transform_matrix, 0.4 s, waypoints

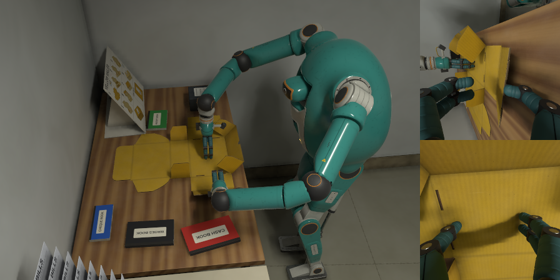R 494 -69 19, 0 1 -100, 1 100 1, 101, tips 0 -59 146, 12 58 147, -12 59 147. L 475 241 77, -1 -83 -55, -1 55 -83, 45, tips 0 30 131, 12 -32 130, -12 -32 131. Base. Camera 567 1420 1238, -5 -78 -62, -100 8 -3
right matrix: -1.000 0.006 0.004 0.494 0.006 1.000 0.008 -0.069 -0.004 0.008 -1.000 0.019; gripper: 0.101; thumb: 0.000 -0.059 0.146; index: 0.012 0.058 0.147; middle: -0.012 0.059 0.147
left matrix: -1.000 -0.012 -0.011 0.475 0.002 0.551 -0.834 0.241 0.016 -0.834 -0.551 0.077; gripper: 0.045; thumb: 0.000 0.030 0.131; index: 0.012 -0.032 0.130; middle: -0.012 -0.032 0.131
base: 0.000 0.000 0.000

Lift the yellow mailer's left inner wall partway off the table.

right matrix: -1.000 0.001 0.000 0.493 0.001 1.000 0.014 -0.071 0.000 0.014 -1.000 0.001; gripper: 0.085; thumb: 0.000 -0.053 0.147; index: 0.012 0.054 0.149; middle: -0.012 0.058 0.147
left matrix: -1.000 -0.007 -0.013 0.478 0.010 0.268 -0.963 0.240 0.010 -0.963 -0.268 0.086; gripper: 0.047; thumb: 0.000 0.032 0.132; index: 0.012 -0.033 0.131; middle: -0.012 -0.033 0.131
